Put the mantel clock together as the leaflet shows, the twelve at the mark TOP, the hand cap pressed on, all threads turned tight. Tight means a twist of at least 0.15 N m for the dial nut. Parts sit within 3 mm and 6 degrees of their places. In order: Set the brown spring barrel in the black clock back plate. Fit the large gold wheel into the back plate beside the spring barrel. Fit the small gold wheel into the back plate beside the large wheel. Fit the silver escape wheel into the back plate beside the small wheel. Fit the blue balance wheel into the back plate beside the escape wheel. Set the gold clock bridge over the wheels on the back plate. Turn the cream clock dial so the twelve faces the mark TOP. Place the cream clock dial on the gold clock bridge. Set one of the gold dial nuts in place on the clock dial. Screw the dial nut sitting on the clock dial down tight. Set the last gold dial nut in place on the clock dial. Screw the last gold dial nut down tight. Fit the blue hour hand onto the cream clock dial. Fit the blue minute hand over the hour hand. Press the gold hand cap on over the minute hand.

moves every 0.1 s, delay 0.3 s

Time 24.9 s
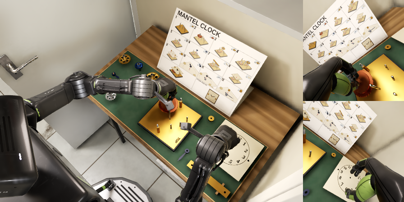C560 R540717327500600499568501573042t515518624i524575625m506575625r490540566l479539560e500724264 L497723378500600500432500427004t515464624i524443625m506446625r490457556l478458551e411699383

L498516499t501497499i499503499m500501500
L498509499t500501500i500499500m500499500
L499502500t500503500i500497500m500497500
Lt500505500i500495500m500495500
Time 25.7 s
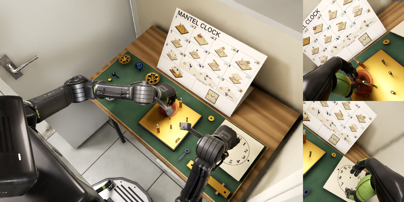C560 R540717327500600499568501573042t515518624i524575625m506575625r490540566l479539560e500724264 L497731378500600500432500427017t515470624i524437625m506439625r490457557l478459552e409703382

L498497500t500502500i500498500m501498500r500500502l500500502
L498490500r500500502l500500502
L498483503
L493483513r500500502
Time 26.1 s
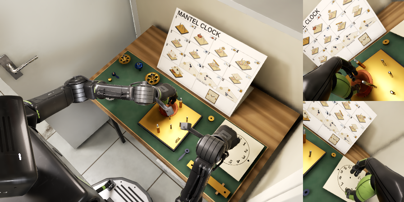C560 R540717327500600499568501573042t515518624i524575625m506575625r490540566l479539560e500724264 L497731378500600500432500427023t515472624i524434625m506434625r490459563l478460556e409703382

L487488526r500500502l501500502e486490514
L482495538
L479500546
L477503549
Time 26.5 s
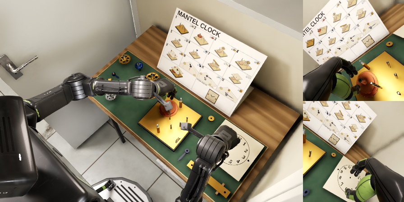C560 R540717327500600499568501573042t515518624i524575625m506575625r490540566l479539560e500724264 L495725384500600500432500427026t515474624i524432625m507433625r490459565l478460558e406700385

L478503548l500501500
L479503546
L480503543
L484502532
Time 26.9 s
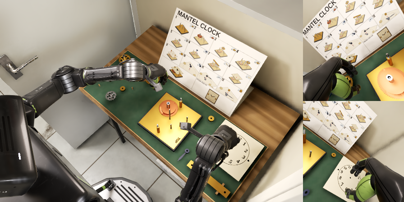C560 R540717327500600499568501573042t515518624i524575625m506575625r490540566l479539560e500724264 L486726404500600500432500427026t515474624i524432625m507433625r490459566l479461559e395698391

L490500520
L495499509
L498499502
hold
